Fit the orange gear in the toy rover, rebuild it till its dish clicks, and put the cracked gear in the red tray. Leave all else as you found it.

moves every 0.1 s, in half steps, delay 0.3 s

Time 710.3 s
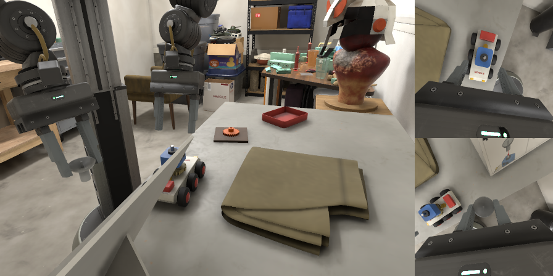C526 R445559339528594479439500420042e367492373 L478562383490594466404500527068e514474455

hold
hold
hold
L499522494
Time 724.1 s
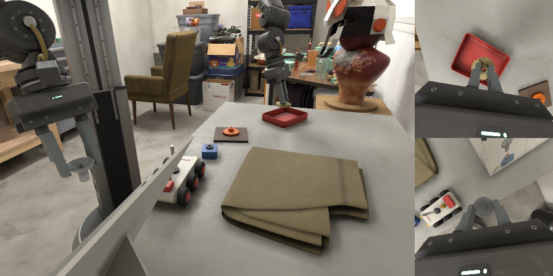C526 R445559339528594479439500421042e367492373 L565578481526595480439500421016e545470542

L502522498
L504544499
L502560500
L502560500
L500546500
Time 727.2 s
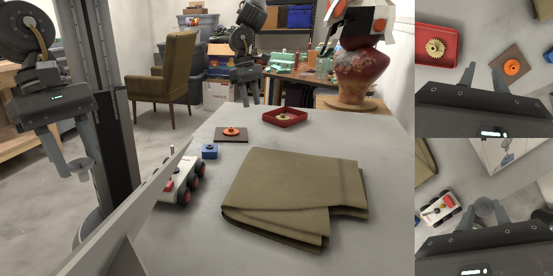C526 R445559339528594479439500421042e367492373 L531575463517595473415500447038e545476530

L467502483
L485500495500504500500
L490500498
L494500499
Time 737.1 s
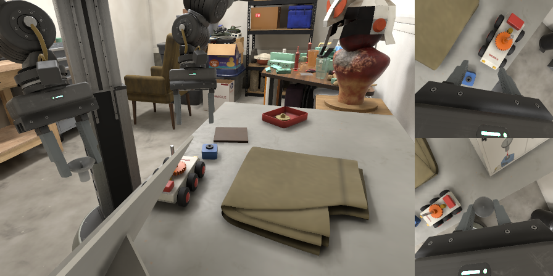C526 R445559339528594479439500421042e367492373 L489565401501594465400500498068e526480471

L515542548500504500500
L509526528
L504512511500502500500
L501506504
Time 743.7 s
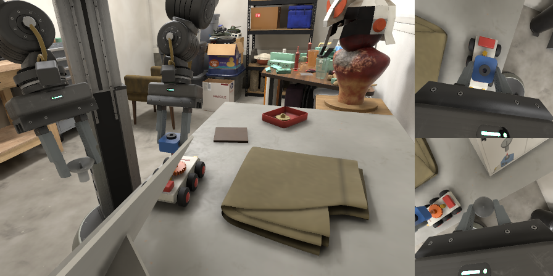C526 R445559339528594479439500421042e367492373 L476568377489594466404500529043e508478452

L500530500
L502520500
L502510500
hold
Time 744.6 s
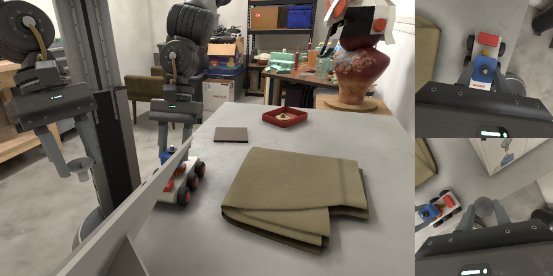C526 R445559339528594479439500421042e367492373 L476577377489594466404500529043e503483452

hold
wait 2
L500474500
R503500505 L502448502
R520498524500498500500 L503420505500498500500
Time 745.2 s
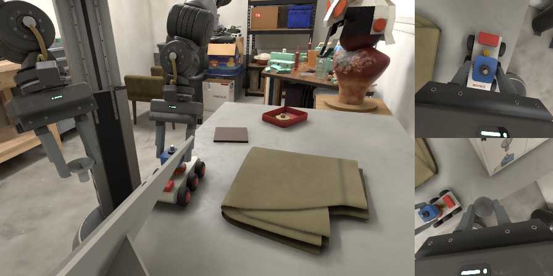C526 R445559339528594479439500421042e367492373 L476577377489594466404500529057e503483452

R537496548500494500500 L507412518500494500500
R558494570500492500500 L519426547502484500500
R569494585500492500500 L536454578502474500500
R574496592500492502500 L544480598504468501500
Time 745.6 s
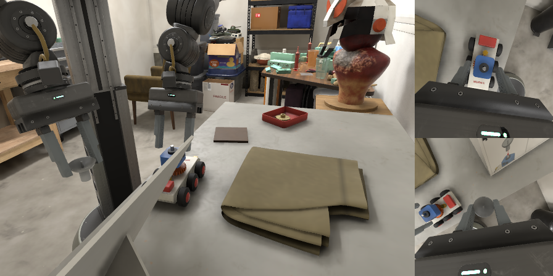C526 R446559340528594479439501421042e367492374 L476568377490594466404500529057e508478452

R576494592500492502500 L548492607504464501500
R574494592500492500500e564512537 L548496609506464501500
R569496587500492500500e561512541 L546498609506464499500
R560508579500492500500 L544498608506464499500
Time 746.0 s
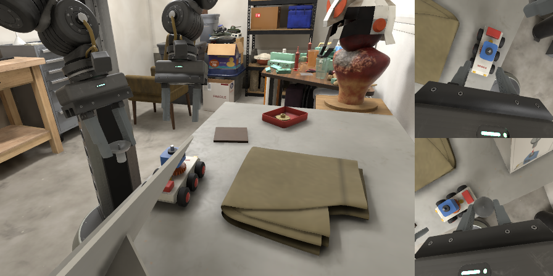C526 R458558355529594480443500418042e377494378 L482557390495594466401500514057e521474461

R551518565500492500500 L544498608504464499500
R529524538 L543498602504466501500
R513520515 L538500589504470501500
R502514500 L525500560504480501500
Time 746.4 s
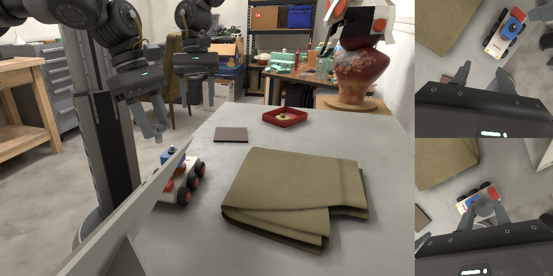C526 R472558372530594482448500415042e389496385 L491556411503595468401500490057e531475475

R498508498 L512500533504488501500
L505500515
L502500509502496498500
L503500507
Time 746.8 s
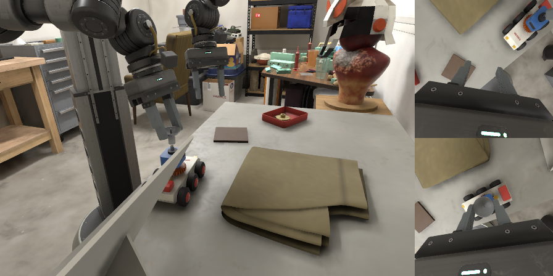C526 R477562377530594482450500414042e392497388 L498556428508595471404499470057e538475486

hold
hold
hold
hold
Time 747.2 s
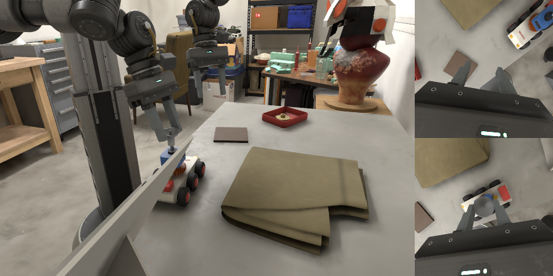C526 R476562377530594482450500414042e392497388 L499556430510596472405500467057e538474487

R500502500
R500506502
R500508502 L500500500
R500510502
R500506500
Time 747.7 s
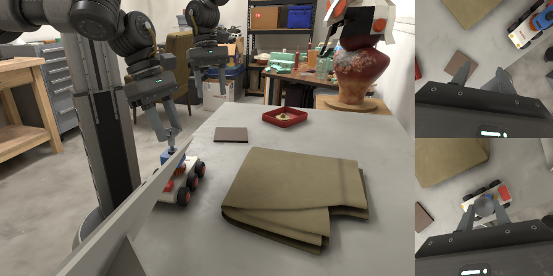C526 R476562377530594482450500414042e392497388 L499556430510596473405500467057e538474487

hold
hold
hold
R500506500
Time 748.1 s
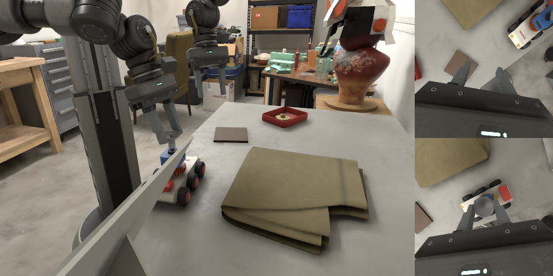C526 R476564377530594482450500414042e392498388 L499556430510596473405500467057e538474487

R500512500
R500516500
R500514500
R500516502
R498520502
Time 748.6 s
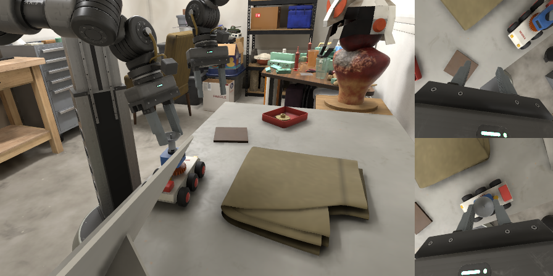C526 R476565377530594482450500414042e392498389 L499556430510596473405500467057e538474487

R498522500
R498524500
R500522500
hold
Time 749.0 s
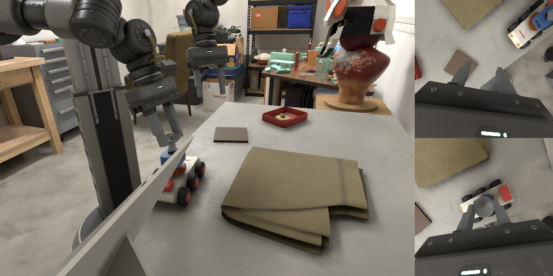C526 R476565377531593481449500414042e392498389 L499556431510596472405501468057e538474487

hold
hold
R500514500
R500506500
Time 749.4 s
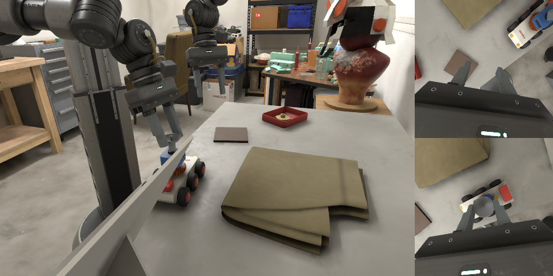C526 R476566377531593482449500414042e392498389 L499556431510596472405501467057e538475487

R500502500
R500498500
hold
hold
R500498500500500500522
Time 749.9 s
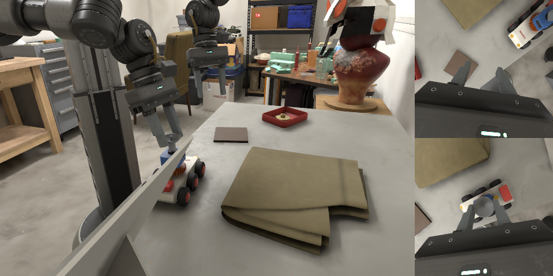C526 R476566377531593482450500414042e392498389 L499556430510596473405500467057e538475487

hold
hold
R500498502
hold
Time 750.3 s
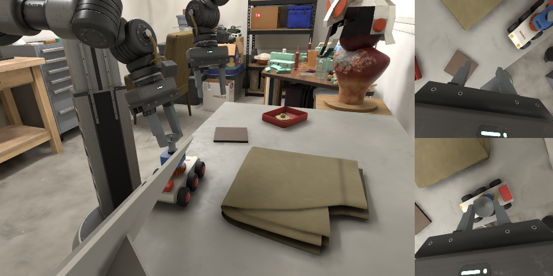C526 R476566377530594482450500414043e392498389 L499556430510596473405500467057e538474487

hold
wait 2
R493482503
R486462508
R480440510
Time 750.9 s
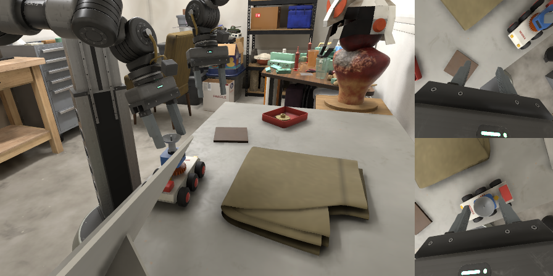C526 R476565377530594482450500414064e392498389 L499556430510596473405500467057e538474487

R477428514
R475416513500500500500e503450462
R475414515e502408435
R475428511e503396433
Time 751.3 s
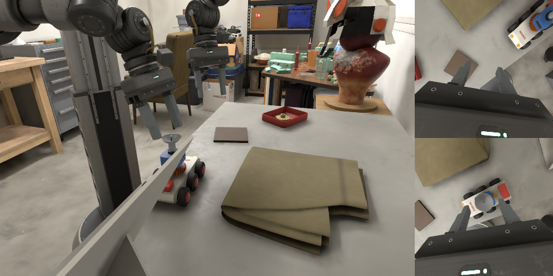C526 R474559379531594482450500414064e391497387 L499556430510596473405500468057e538474487

R478450510e503416452
R485472505e503452474
Re502478490
hold
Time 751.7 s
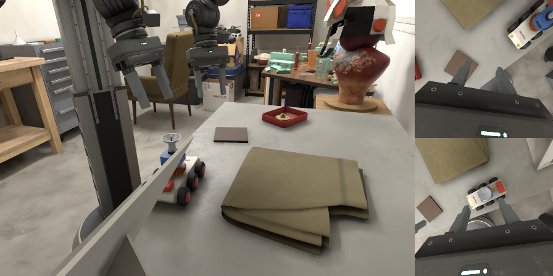C526 R470543382532593481450500414064e391484378 L499556430510596473405500467057e538474487

hold
hold
hold
hold
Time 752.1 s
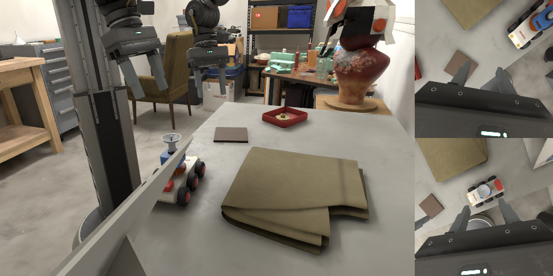C526 R468539382531593482450500414064e391478374 L499556430510596473405500467057e538474487

hold
hold
hold
hold
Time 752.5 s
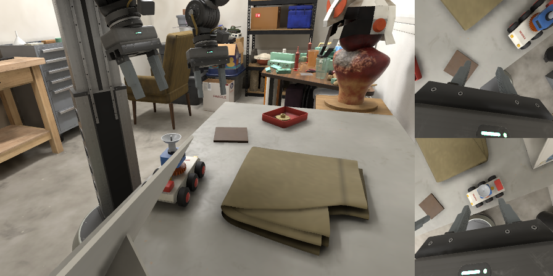C526 R468540382531594482450500414064e391478375 L499556430510596473405500467057e538474487

hold
hold
hold
hold
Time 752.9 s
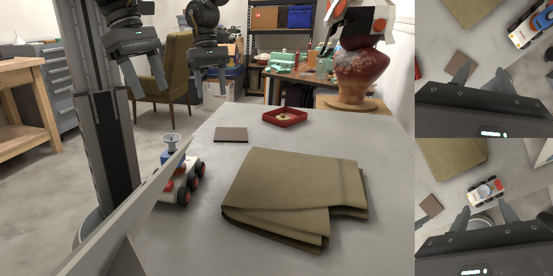C526 R468540382531594482450500414064e391478375 L499556430510596473405500467057e538474487

done
